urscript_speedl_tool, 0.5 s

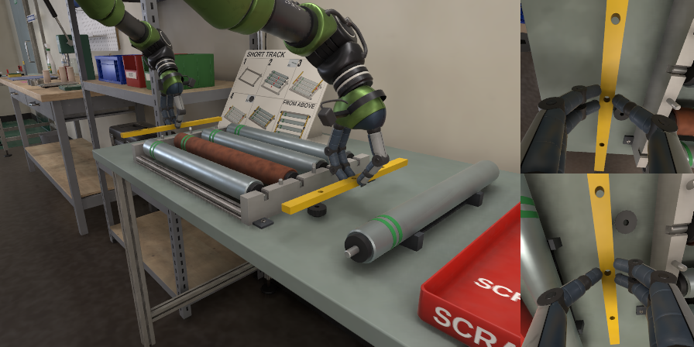R 159 224 599, 0 100 0, -65 0 76, 14, tips 0 -15 144, 12 16 146, -12 16 146. L -265 224 1096, 0 100 -1, 65 0 -76, 14, tips 0 15 144, 12 -16 146, -12 -16 146. Base. Camera 1111, -1 34 94, 100 3 0

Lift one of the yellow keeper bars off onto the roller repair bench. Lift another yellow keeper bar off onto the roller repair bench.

speedl(in_tool([-0.001, 0.000, 0.080, 0.00, 0.00, 0.00]), a=5) # right
rq_move(255) # right
set_thumb([0.000, 0.000, 0.000]) # right
set_index([0.000, 0.000, 0.000]) # right
set_middle([0.000, 0.000, 0.000]) # right
speedl(in_tool([0.000, 0.001, 0.079, 0.00, 0.00, 0.00]), a=5) # left
rq_move(255) # left
set_thumb([0.000, 0.000, 0.000]) # left
set_index([0.000, 0.000, 0.000]) # left
set_middle([0.000, 0.000, 0.000]) # left
set_base([0.000, 0.000, 0.000])
